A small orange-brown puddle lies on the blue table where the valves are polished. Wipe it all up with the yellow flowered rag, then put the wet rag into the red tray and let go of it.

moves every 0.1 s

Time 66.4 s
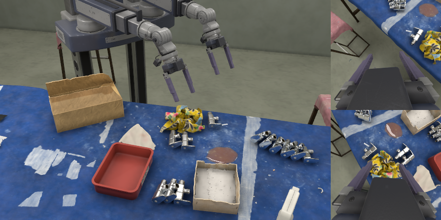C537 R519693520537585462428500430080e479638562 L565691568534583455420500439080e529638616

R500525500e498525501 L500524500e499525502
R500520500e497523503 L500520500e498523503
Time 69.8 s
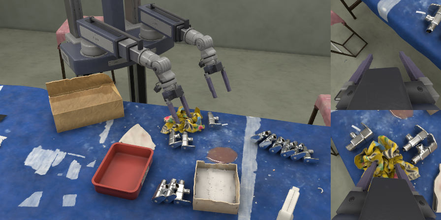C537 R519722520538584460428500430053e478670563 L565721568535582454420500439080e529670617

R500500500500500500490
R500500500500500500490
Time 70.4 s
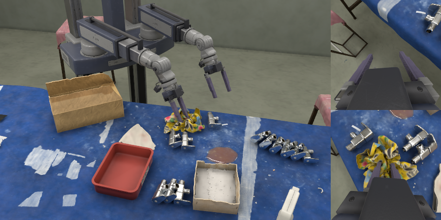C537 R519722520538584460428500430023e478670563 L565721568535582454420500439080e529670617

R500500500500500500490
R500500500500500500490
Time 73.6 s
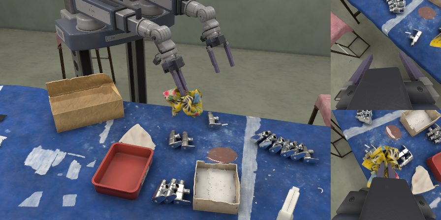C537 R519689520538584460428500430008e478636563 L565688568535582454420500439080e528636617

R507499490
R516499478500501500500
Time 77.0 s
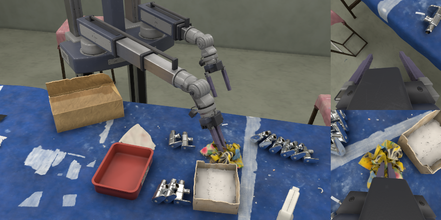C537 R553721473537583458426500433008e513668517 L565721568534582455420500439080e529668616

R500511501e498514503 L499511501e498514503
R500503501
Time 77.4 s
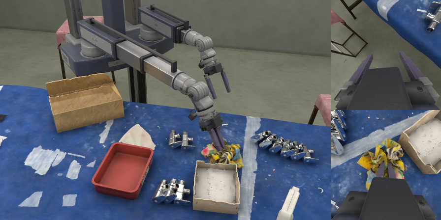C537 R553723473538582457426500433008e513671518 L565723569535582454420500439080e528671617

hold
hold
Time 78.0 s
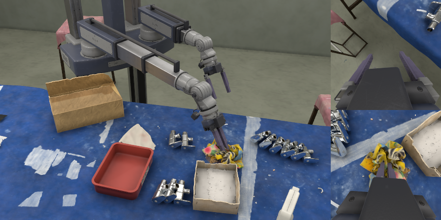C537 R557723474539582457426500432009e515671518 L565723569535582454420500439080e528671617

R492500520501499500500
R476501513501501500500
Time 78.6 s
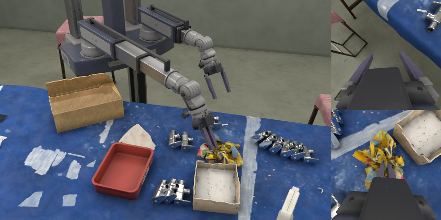C537 R546723473538582457424501435008e506671520 L565723569535582454420500439080e528671617

R510500468
R524500475500500501500
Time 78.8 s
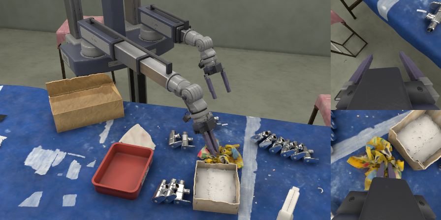C537 R548723467537582456423500436008e508671515 L565723569535582454420500439080e528671617

R534500486500498500500
R537500498500496500500
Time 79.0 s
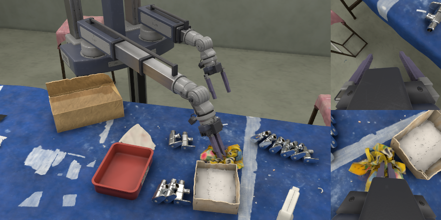C537 R554723465537582456424500435008e513671511 L565723568535582454420500439080e528671617

R537500511500495500500
R532500521501495500500
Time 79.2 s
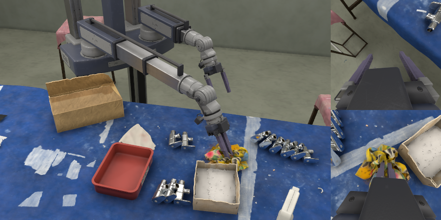C537 R560723467538582457426499433008e519671512 L565723568535582454420500439080e528671617

R522500530501496500500
R509500535501496500500
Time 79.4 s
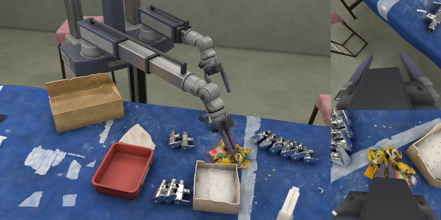C537 R564723472539582458427499431008e522671515 L565723568535582454420500439080e528671617

R494500535
R481500531 L499499500
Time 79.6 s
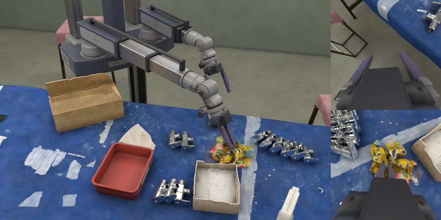C537 R564723477540582458429499430008e521671521 L565723568535582454420500439080e529671617

R470501522
R464501513501502501500 L499499500
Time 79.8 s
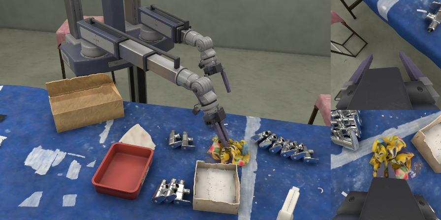C537 R557723483541582459429500430008e516671526 L565723569535582454420500439080e528671617

R461501502501504501500
R461501494501505501500
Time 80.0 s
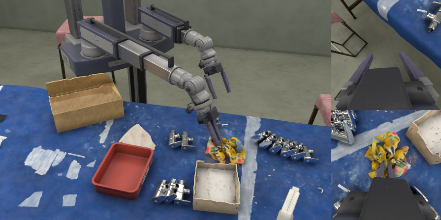C537 R550723483539582458427500432008e510671527 L565723569535582454420500439080e528671617

R464501484501505501500
R469500476500505501500
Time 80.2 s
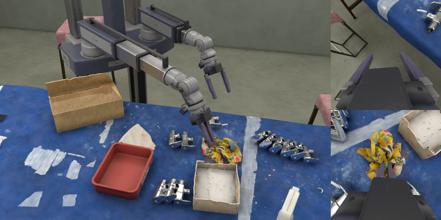C537 R544723480538582457425501434008e504671526 L565723569535582454420500439080e528671617

R478500468500505501500
R488500464500505501500
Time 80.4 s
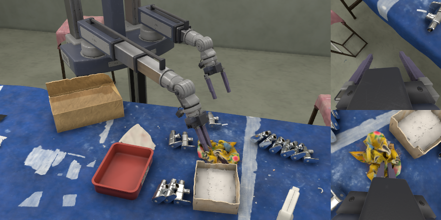C537 R540723474537582456423500436008e501671522 L565723569535582454420500439080e528671617

R502501463
R514500466
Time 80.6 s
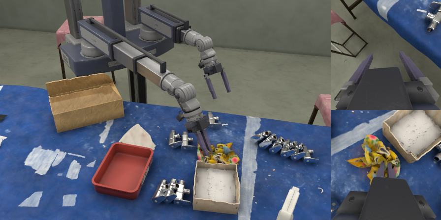C537 R541723468536582455422500438008e502671516 L565723569535582454420500439080e528671617

R525500472500500501500
R533500480500499500500
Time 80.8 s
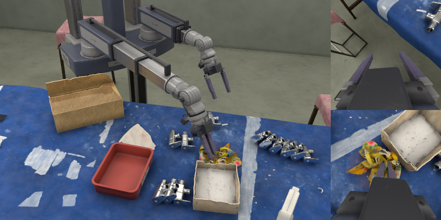C537 R545723463535582455422500438008e506671511 L565723569535582454420500439080e528671617

R538500489500497500500
R540500498500496500500
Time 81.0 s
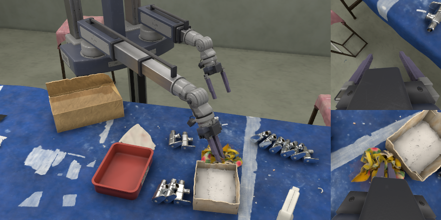C537 R552723461536582456423500436008e512671508 L565723568535582454420500439080e528671617

R540500507500495500500
R538500515501495500500
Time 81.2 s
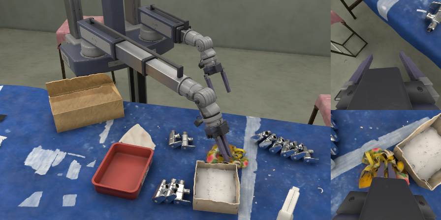C537 R559723463537582456425499434008e518671508 L565723568535582454420500439080e528671617

R532500523501495500500
R525500530501495500500
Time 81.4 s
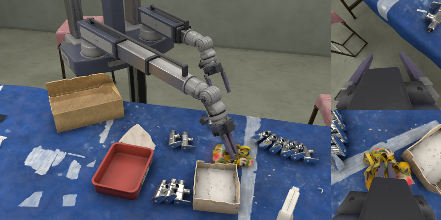C537 R565723467539582457427499432008e523671511 L565723568535582454420500439080e528671617

R514500536501495500500
R502500538501496500500
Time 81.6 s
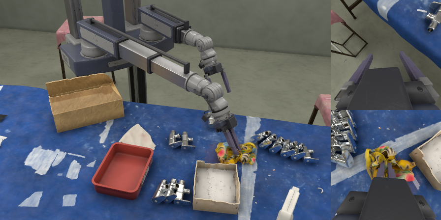C537 R567723474540582458429499430008e525671516 L565723568535582454420500439080e528671617

R488500536
R478501530
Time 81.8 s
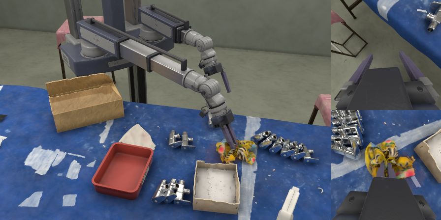C537 R565723480541581459429499429008e523671522 L565723569535582454420500439080e528671617

R469501522501501501500
R464501514501502501500
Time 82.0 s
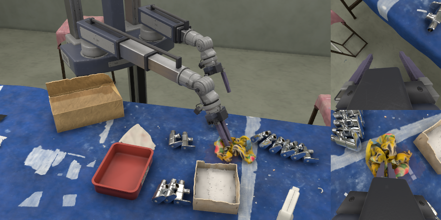C537 R559723484540582459429500430008e518671526 L565723569535582454420500439080e528671617

R460501504501503501500
R460500496501504501500
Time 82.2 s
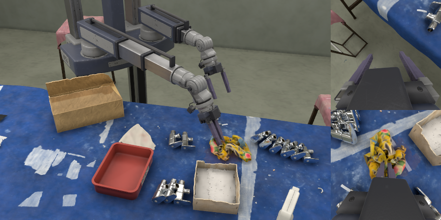C537 R552723484540582458428500431008e511671528 L565723569535582454420500439080e528671617

R462500487501505501500
R466500480501506501500
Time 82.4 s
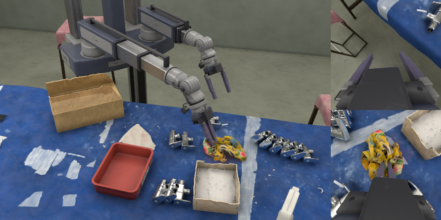C537 R545723482539582457426500433008e506671528 L565723569535582454420500439080e528671617

R473501471500506501500
R482500466500505501500
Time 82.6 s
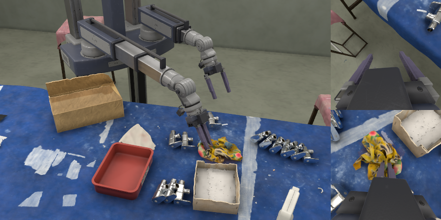C537 R541723477537582456423500436008e502671524 L565723569535582454420500439080e528671617

R496500464
R509500466500502501500
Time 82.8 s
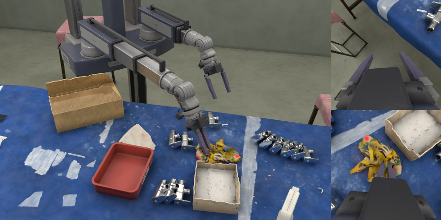C537 R540723470536582456422500437008e502671519 L565723569535582454420500439080e528671617

R523500473500500501500
R532500482500499500500
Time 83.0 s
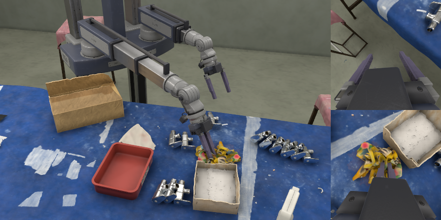C537 R545723466536582455422500437008e505671514 L565723569535582454420500439080e528671617

R536500493500497500500
R534500501500497500500
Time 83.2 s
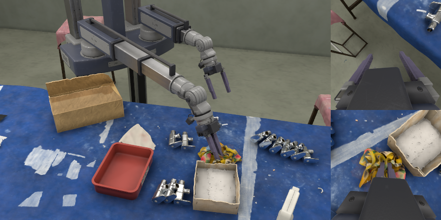C537 R550723465536582456423500436008e511671511 L565723568535582454420500439080e528671617

R527500507501497500500
R519500510501497500500
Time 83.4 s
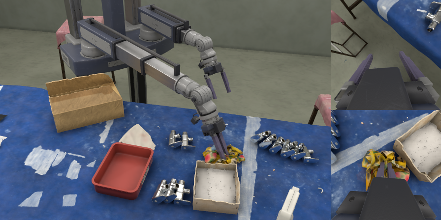C537 R556723466537582456424499435008e515671512 L565723568535582454420500439080e528671617

R511500507
hold
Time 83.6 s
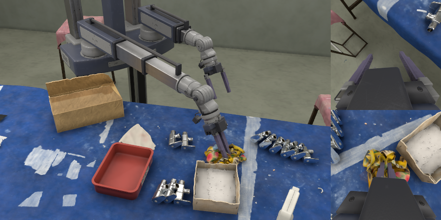C537 R557723467538582456425499434008e517671513 L565723569535582454420500439080e528671617

hold
hold
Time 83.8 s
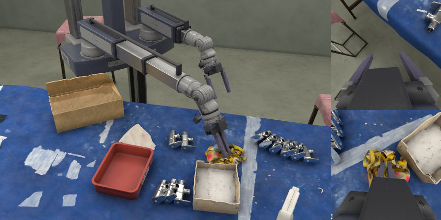C537 R557723467538582456425499434008e517671513 L565723569535582454420500439080e528671617

hold
L500499500
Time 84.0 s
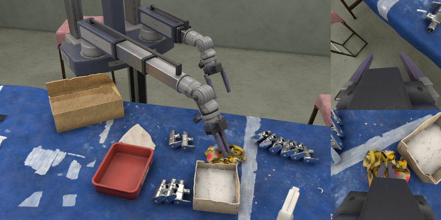C537 R557723467538582457425499434008e517671513 L565723569535582454420500439080e528671617

R502496501e501495499 L500495500e500495500
R502489501e501489499 L500488500e500489500
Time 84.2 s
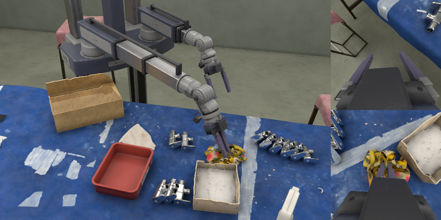C537 R557722467538582457425500434008e517671513 L565722569535582454420500439080e528671617

R501481501e501481499 L500480500e500481500
R500474501e499477501 L499474500e499477501
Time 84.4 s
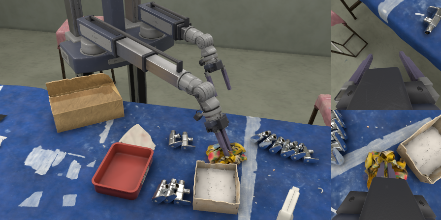C537 R558718467538582457425500434008e517668513 L565718569535582454420500439080e529668617

R499468501e497475503 L499468500e498475503
R500466500e497475504 L500467500e498475504
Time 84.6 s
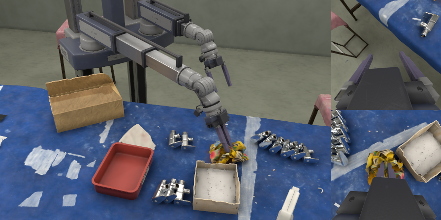C537 R558713467538582457425500434008e517663513 L565712568535581453420500439080e528663617

R499467500e497475503 L500468500e498475503
R500469500e499475501 L500470500e500475501
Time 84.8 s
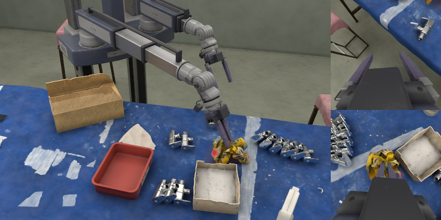C537 R558707467539581456425500434008e517658513 L565707568536581453420500439080e528658618

R500469500e499475501 L499469500e499475501
R500470500e500475500 L499470501e500475501
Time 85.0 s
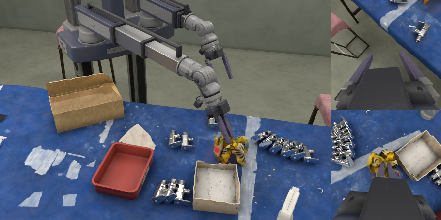C537 R558702467539581456425500434008e517653513 L565702568536581453420500439080e528653618

R499470501e499475501 L500470501e500475501
R499470501e499475501 L500470500e500475501
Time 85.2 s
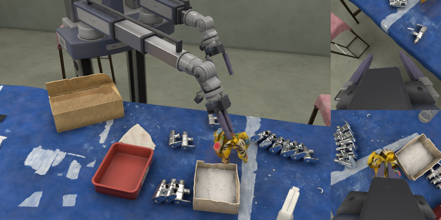C537 R558698467539581456425500434008e517648513 L565697569536581453420500439080e528648618

R499470500e499475501 L500470500e500475500
R500469500e499475500 L499469500e499475501
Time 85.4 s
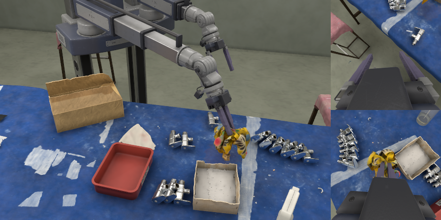C537 R558692467539581456425500434008e517643513 L565692568536581453420500439080e528643618

R500470500e500475500 L499471500e500475501
R500472501e500475500 L500473500e501475499
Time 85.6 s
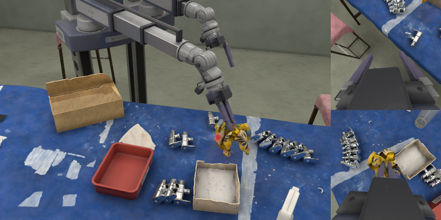C537 R558687467539581456425500434008e517638513 L565687568536581453420500439080e528638618

R500477500e502476497 L500477500e503476497
R500484500e502483498 L500484501e502483498
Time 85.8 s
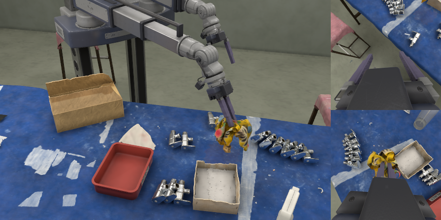C537 R558683467538582457425500434008e517633513 L565683568535582454420500439080e528633617

hold
hold
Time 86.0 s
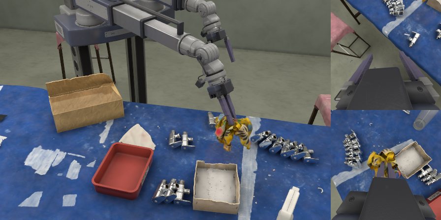C537 R558682467538582457425500434008e518631512 L565682568535582454420500439080e529631617

L499500500
hold
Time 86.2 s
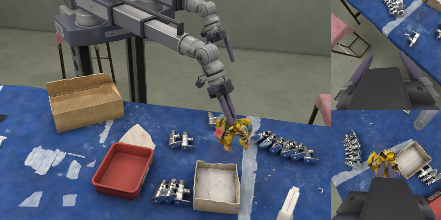C537 R558683467538582457425500434008e517631512 L565682568535582454420500439080e528631617

hold
hold
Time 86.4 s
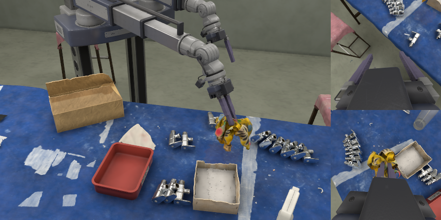C537 R558683467538582457425500434008e517631512 L565682568535582454420500439080e528631617

hold
hold
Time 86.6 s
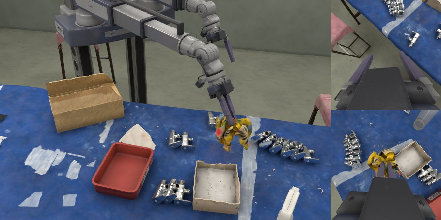C537 R558683467538582457425500434008e517631512 L565682568535582454420500439080e528631617

hold
hold
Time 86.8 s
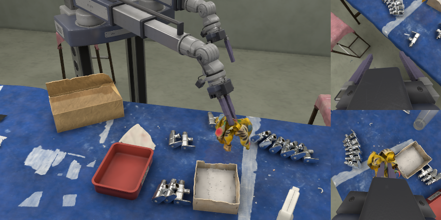C537 R558683467538582457425500434008e517631512 L565682568535582454420500439080e528631617

hold
hold
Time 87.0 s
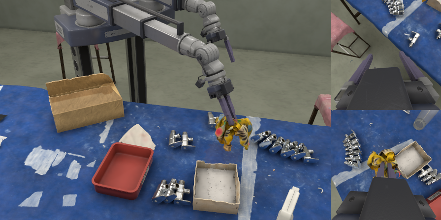C537 R558683467538582457425500434008e517631512 L565682568535582454420500439080e528631617

hold
hold
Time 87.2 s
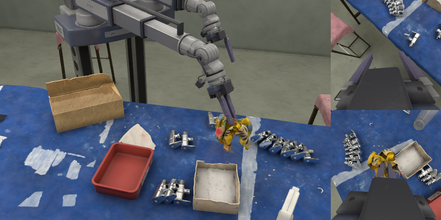C537 R558683467538582457425500434008e517631512 L565682568535582454420500439080e528631617

hold
R497499500
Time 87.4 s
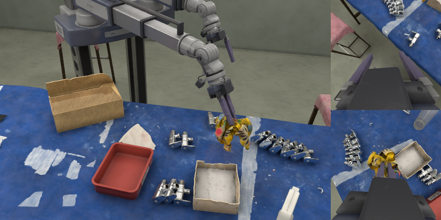C537 R558683467538582457425500434008e517631512 L565682568535582454420500439080e528631617

R487499498500501500500
R474499495500503500500
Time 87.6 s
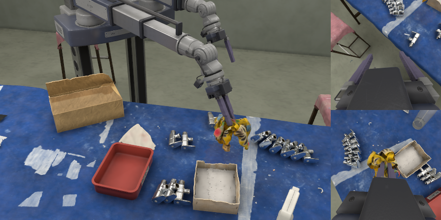C537 R555683467537582457425500434008e516631512 L565682568535582454420500439080e528631617

R458499491500505500500
R447499488500507500500
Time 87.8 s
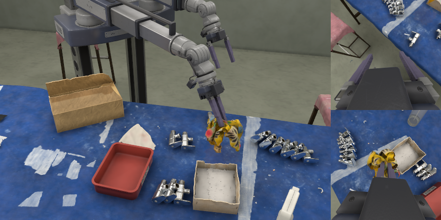C537 R546683465536582456422500437008e510631512 L565682568535582454420500439080e528631617

R441499488500507500500
R439499487500508500500
